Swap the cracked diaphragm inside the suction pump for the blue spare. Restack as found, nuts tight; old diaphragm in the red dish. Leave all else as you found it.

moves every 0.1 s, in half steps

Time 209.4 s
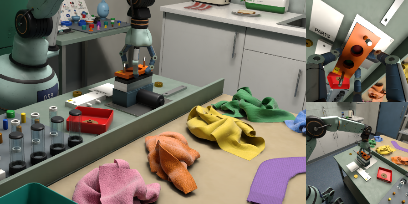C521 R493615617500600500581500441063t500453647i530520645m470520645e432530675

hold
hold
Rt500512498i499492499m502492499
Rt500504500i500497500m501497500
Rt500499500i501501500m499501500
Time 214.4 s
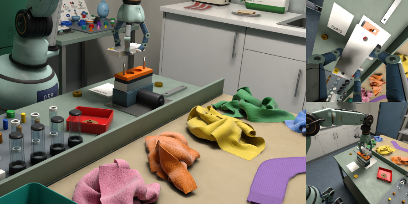C521 R486594615499600500581501442067t500454647i533520646m467520646e426524678

R554522512
R527530505
R509520501i492486496m507487497
hold
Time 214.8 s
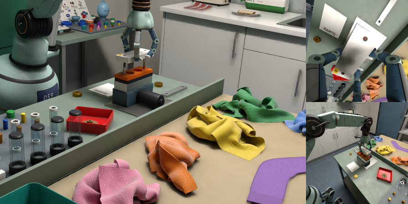C521 R494599617500600500581500442067t500453647i533520646m467520646e430528676

R498500501499502498500
hold
hold
Ri493486497m506487497
R500500500500498500500
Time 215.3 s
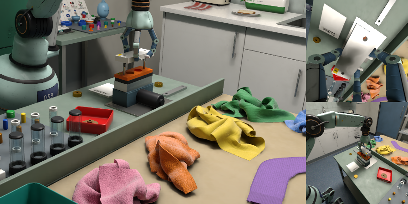C521 R493599617500600500581500441067t500453647i533520646m467519646e430528676

R501502502
R501506502
R500508500
R500510500
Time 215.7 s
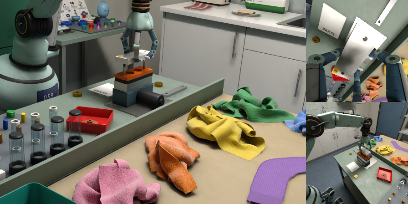C521 R494601617500600500581500442067t500453647i533519646m467519646e430528676

R500510500
R500508500
R500508500
R500510500
